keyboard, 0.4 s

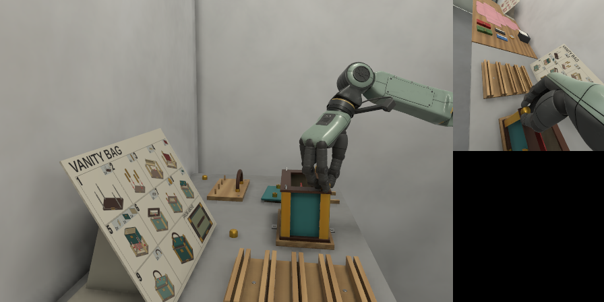R 227 217 774, 1 100 -1, -81 1 -58, 11, tips 19 40 149, 31 70 151, 8 70 149, -13 51 68. Base. Camera 373, 0 18 98, 100 1 0

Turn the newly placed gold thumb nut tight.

> s1 e29 x11
